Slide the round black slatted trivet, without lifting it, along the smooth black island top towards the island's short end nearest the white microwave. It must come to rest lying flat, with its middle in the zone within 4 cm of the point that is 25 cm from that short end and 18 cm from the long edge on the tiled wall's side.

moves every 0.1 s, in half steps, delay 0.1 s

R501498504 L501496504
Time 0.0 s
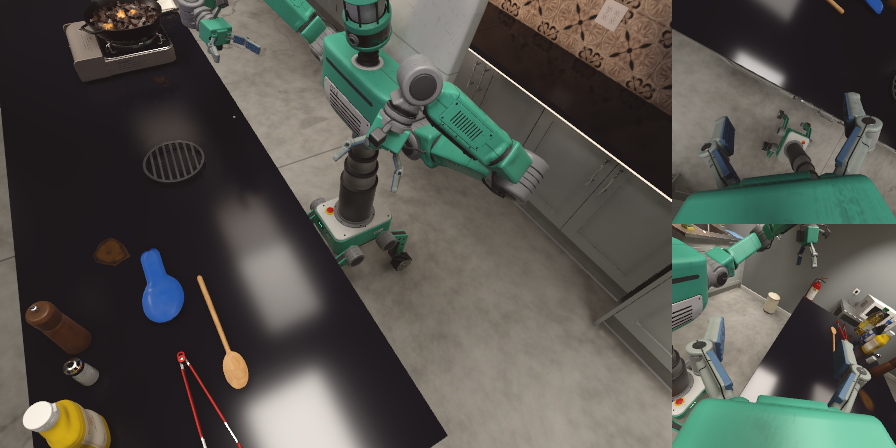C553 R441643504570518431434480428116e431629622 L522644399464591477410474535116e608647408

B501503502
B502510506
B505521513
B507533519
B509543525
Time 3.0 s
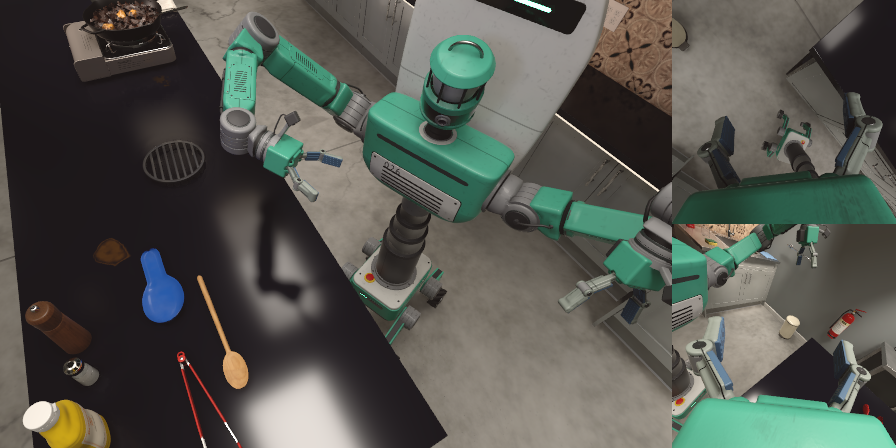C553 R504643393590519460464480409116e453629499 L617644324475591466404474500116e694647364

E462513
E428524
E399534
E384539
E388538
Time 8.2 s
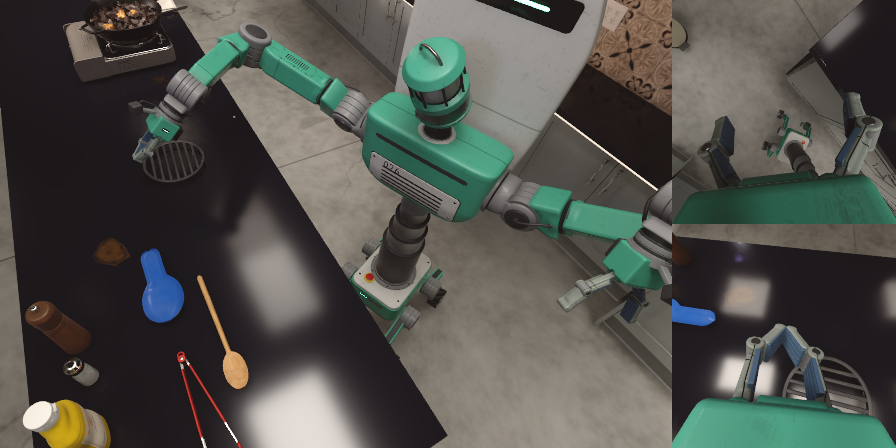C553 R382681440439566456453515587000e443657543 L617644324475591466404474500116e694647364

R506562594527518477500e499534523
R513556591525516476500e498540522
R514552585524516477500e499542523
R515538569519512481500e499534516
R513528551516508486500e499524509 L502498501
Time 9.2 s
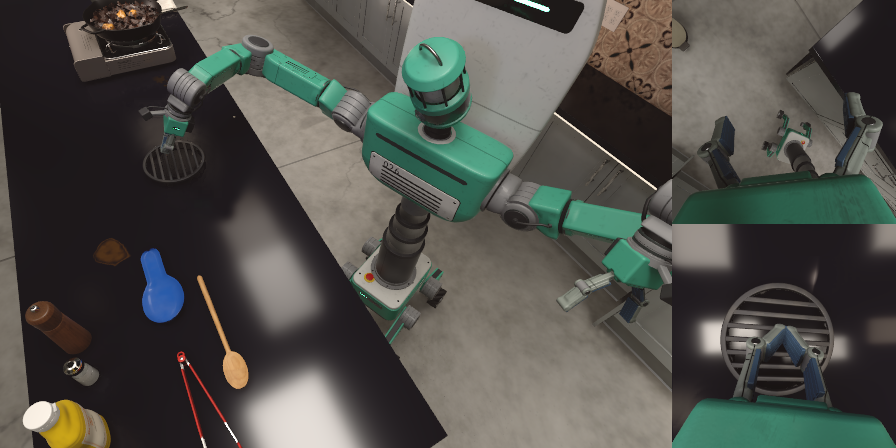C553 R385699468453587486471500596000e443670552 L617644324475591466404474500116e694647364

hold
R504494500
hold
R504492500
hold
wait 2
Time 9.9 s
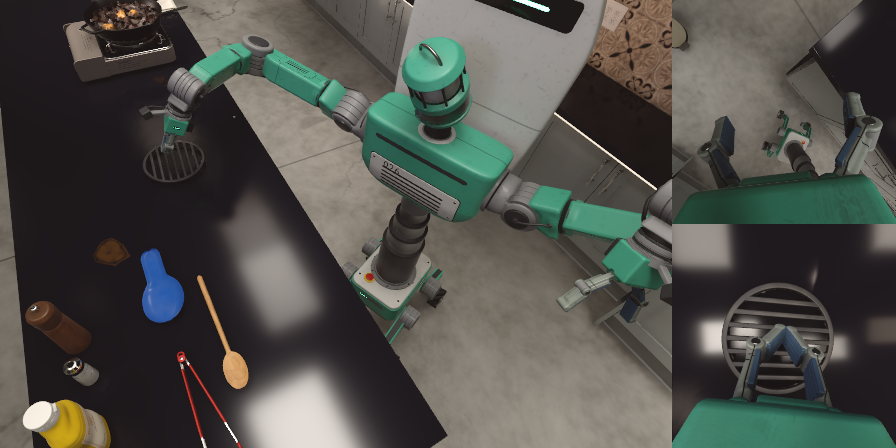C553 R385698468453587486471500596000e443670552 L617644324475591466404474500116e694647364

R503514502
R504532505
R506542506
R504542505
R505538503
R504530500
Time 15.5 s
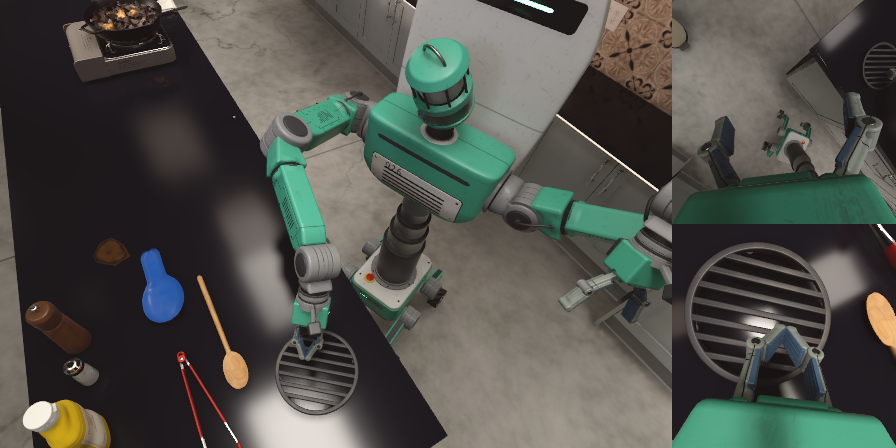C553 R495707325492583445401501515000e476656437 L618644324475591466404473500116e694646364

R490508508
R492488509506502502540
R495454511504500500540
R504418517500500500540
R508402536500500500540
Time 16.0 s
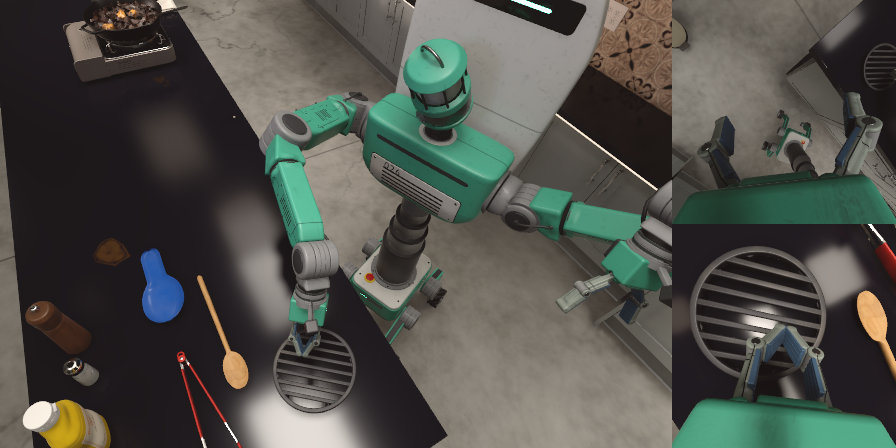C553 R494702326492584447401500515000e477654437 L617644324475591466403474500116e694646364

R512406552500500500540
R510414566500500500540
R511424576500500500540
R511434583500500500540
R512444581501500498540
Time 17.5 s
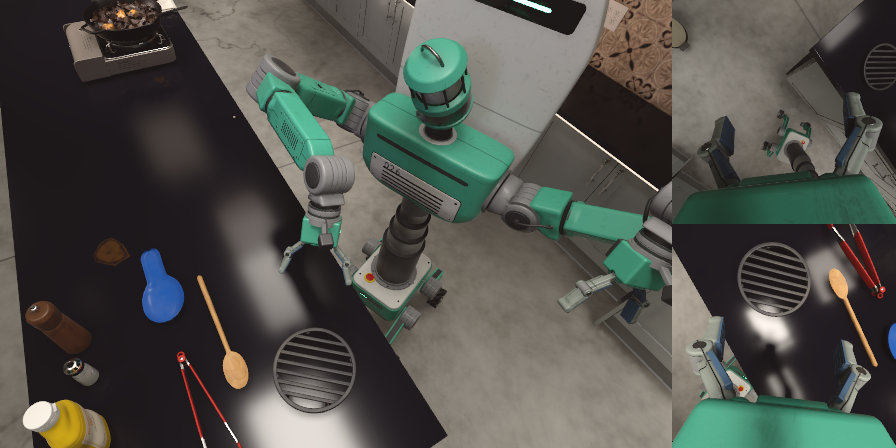C553 R498673352492584447401500515116e469633459 L617644324475591466404474500116e694647364

hold
hold
hold
hold
hold
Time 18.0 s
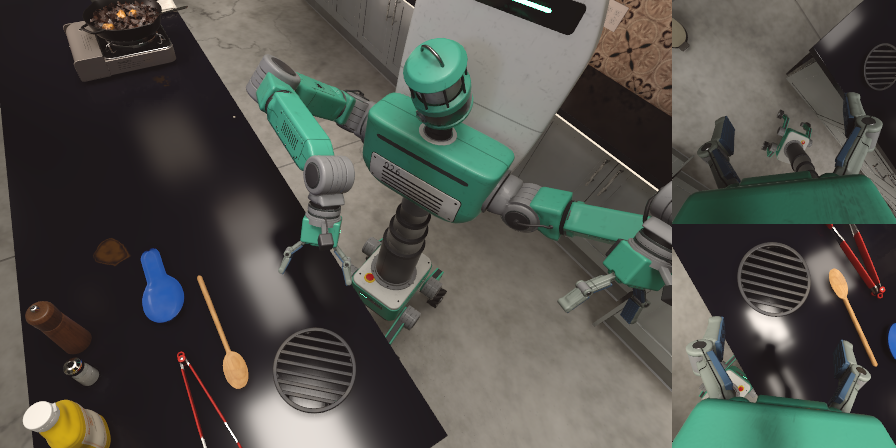C553 R498673352492584447401500515116e469633459 L617644324475591466404474500116e694647364

done
